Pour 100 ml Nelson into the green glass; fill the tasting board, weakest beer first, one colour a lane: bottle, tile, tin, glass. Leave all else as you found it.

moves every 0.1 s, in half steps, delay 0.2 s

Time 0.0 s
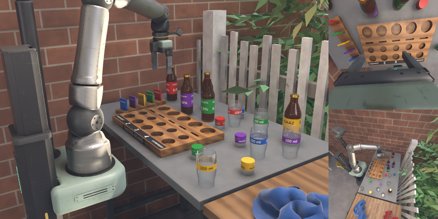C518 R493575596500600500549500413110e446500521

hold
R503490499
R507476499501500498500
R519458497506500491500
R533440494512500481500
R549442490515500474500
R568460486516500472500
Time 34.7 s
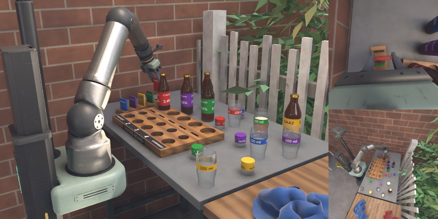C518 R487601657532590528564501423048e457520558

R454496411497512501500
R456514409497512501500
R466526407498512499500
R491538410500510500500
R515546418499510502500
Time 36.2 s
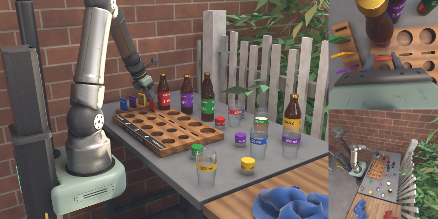C518 R482612615536591522550501413048e445503533

R502504501
R502508501
R500510500
R500510500
R500510500
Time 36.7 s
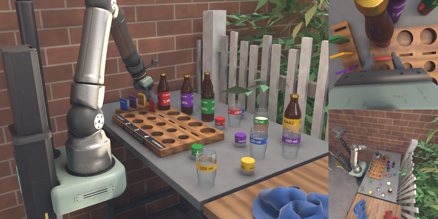C518 R482613615536591522550501413048e446503534

R500510500
R500510500
R500510500
R500510500
R500510500
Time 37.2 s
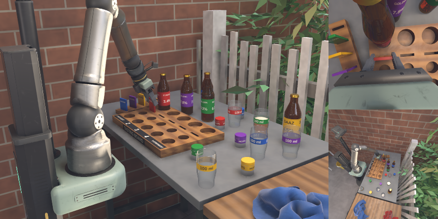C518 R482616615536591522550501413048e446504535

R500510500
R500508500
hold
hold
R500500500500500500510
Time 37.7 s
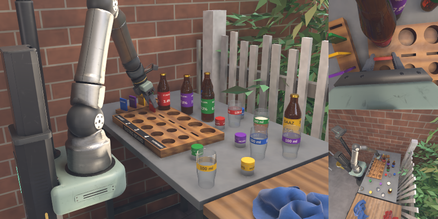C518 R482618615536591522550501413048e446505537

hold
hold
hold
hold
hold
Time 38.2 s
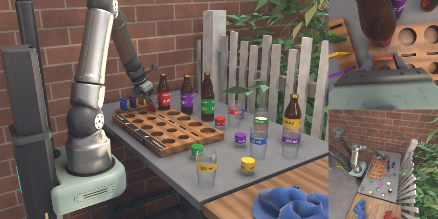C518 R482618615537591522550501413058e446505537

R500496500
R500482500
R500466500
R501458498
R502458490
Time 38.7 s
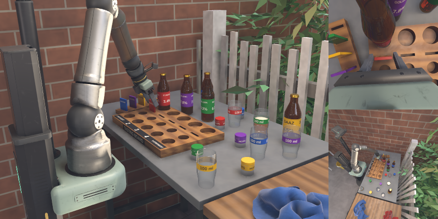C518 R482616615537591522550501413058e446504536

R511466468
R523476442497502501500
R537484422497506503500
R551488415499508504500
R568496421499510502500
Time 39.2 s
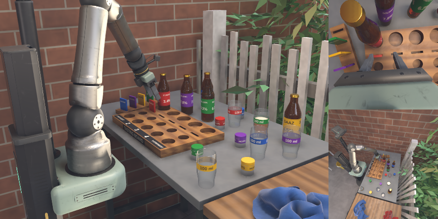C518 R485607606536591521549500413058e443500526

R580504433499512502500
R591510446499512504500
R596512454497512503500
R597512461497512503500
R597512461499512504500
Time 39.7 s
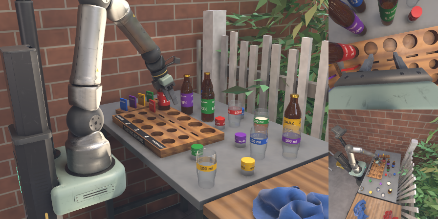C518 R504607589535592517541501409058e444499517

R600510465499512504500
R601510469499510504500
R602512472499510502500e564522508
R598512475499510502500
R585512480
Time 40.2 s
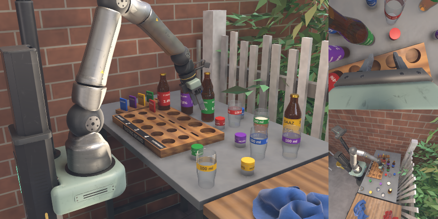C518 R531610579533594511531500405058e458502522

R567512484500504500500
R541512488
R519514497
R504508500
hold
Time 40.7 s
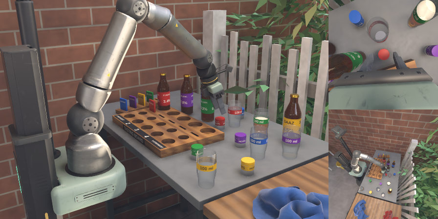C518 R552614573532594509525501403058e472508523

hold
hold
hold
R500514500
R497528501
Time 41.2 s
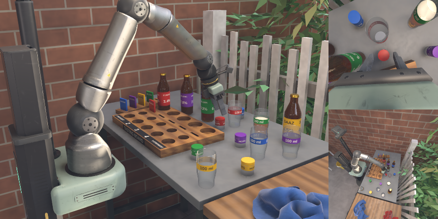C518 R552614573533594509525501403058e472509524

R497536501498500499500
R500536500
R500530500
R500524500
R500512500
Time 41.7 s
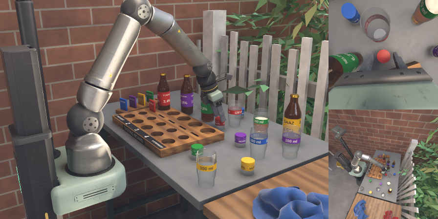C518 R552622573533594508525500403058e475511526

hold
hold
R500500500500500500478
hold
hold
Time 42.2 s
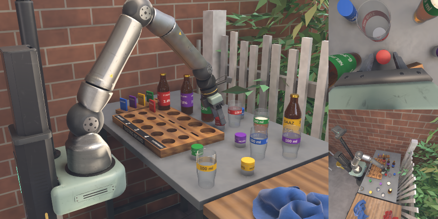C518 R552625573533594508525500403058e476512527

hold
hold
R500500500500500500495
hold
hold
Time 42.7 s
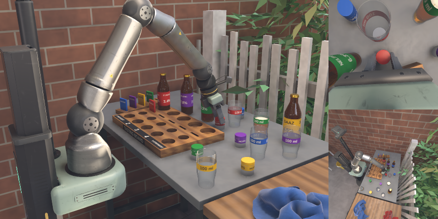C518 R552625573533594508525500403040e476512527

R497484501
R490468503
R465452506
R438446510
R417450514
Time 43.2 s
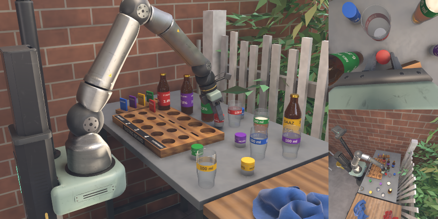C518 R550620574533594508525500403040e474510526

R409462518
R406470521
R403474522
R402484525
R404492531
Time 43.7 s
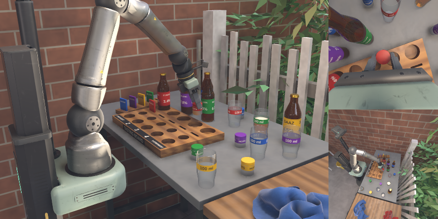C518 R526609578534594508525500403040e456502521

R403500533
R403506533
R404508531
R405508533
R409508544
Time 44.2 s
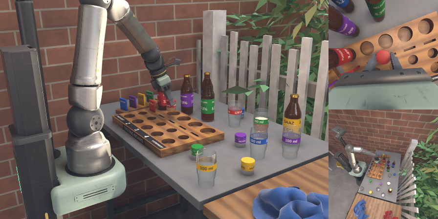C518 R500608586534594508525500403040e444499518

R414510554
R424512562
R435514567
R451516558
R467518545
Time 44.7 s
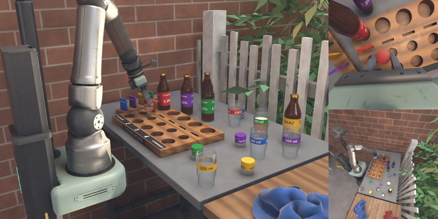C518 R476610600533594508525499403040e441500524

R484520524
R496522509
R500514500
hold
hold
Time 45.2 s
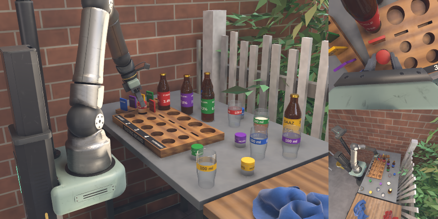C518 R470616609533594508525499403040e443503534

hold
hold
hold
R502502501499500502500
R502506501499500504500
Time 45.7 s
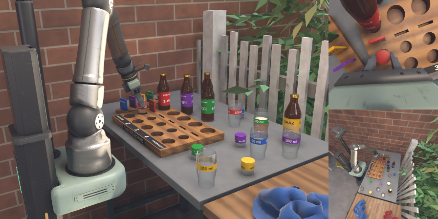C518 R470616608533594508525500403040e443503534

R503508499
R501510498
R500510500
R500510500
R500510500
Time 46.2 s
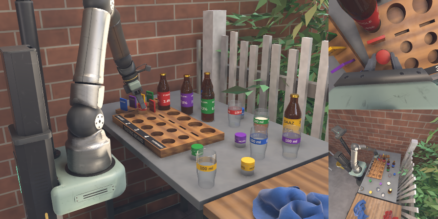C518 R470618608532595508525499403040e444504535

R500510500
R500510500
R500508500
R500508500
R500508500
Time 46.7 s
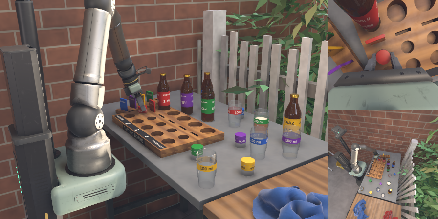C518 R471621608532595508525499403040e444505537

hold
hold
hold
R498500499500500500511
hold
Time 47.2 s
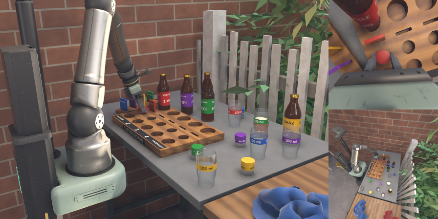C518 R471622608532595508525499403040e444505538

hold
hold
hold
hold
R499496502
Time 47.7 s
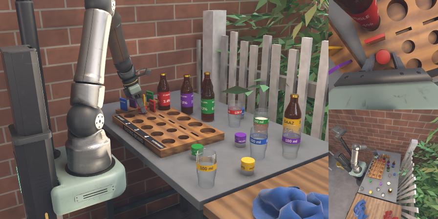C518 R470622608532594508525499403051e444505538

R499482502
R503466499
R511460489
R520460476
R541454456500502500500
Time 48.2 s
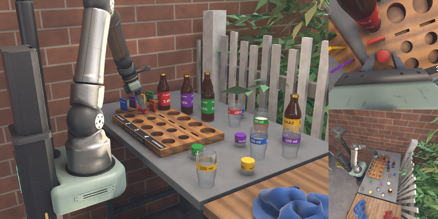C518 R470618608532594508525499403051e444504535

R560450442500504500500
R575454437500506500500
R584462441500508500504
R592470448500510500500
R599478456501510498507
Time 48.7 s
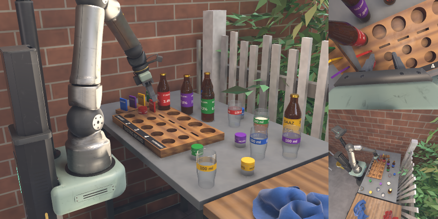C518 R486604595532594507522500402051e441499521

R602482459499510497500
R602484461498510499507
R603484463500510500500
R605486464501510498507
R605488469501508498500
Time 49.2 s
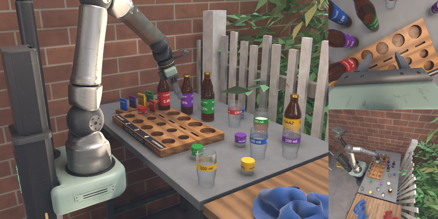C518 R513598583533594504513500401068e445499517

R607490476501508498500
R610494483501510498500
R610496494501510498500
R609500502499508497500
R606504510499506497500e576538530
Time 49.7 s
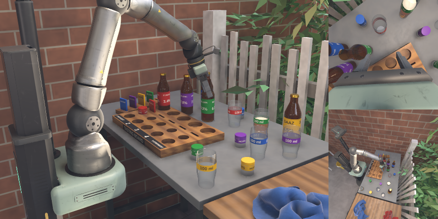C518 R543596576534594502504500400075e457503522

R593510515500504500500
R574512514
R542512513
R519512506501500498500
R506508502
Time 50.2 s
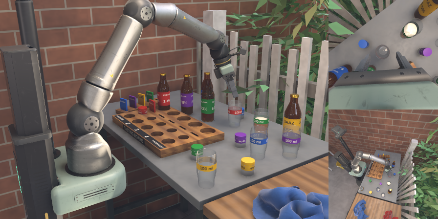C518 R567598579534594500500500400075e476513530

hold
hold
R500500500
hold
hold
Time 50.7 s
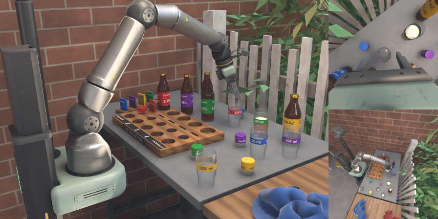C518 R569599579534594500500500400075e478514531

R500516500
R503536499500502500500
R503552499
R502558501
R500554500
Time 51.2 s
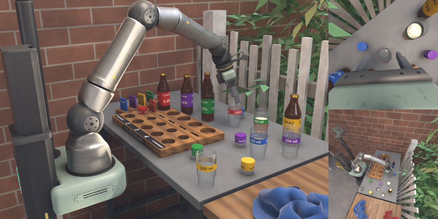C518 R569603579534594500499500400075e479515532

R500544500
R498536499
R500528500
R500514500
hold
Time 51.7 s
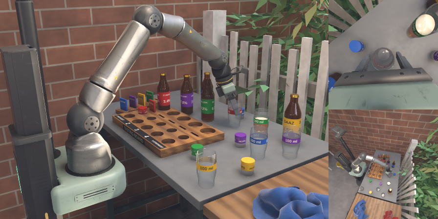C518 R569617579534594499499500400075e483519535

hold
R500500500500500500476
hold
hold
hold
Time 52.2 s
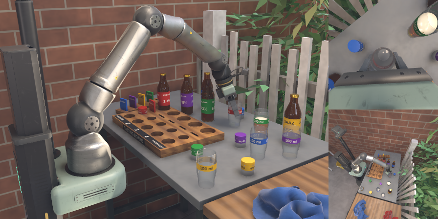C518 R569618579534594500499500400058e483519535

hold
hold
R500482500
R496460499
R478434496
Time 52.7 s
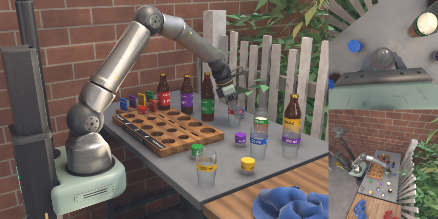C518 R569618579534594499499500400055e483519535

R456420491
R430428487
R411450486
R397472487
R392484489
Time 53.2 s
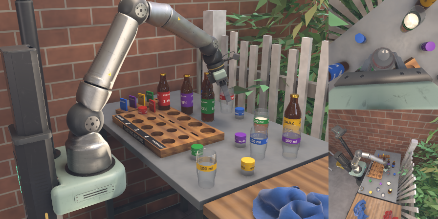C518 R557601577535594500499500400055e472510529

R390492495
R391496504
R392498513
R393498520
R392498524
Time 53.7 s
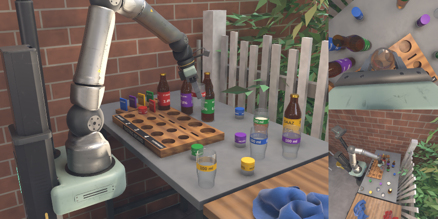C518 R531598576535594500499500400055e452501520

R392498524
R392500522
R394502518
R392504517
R393504520
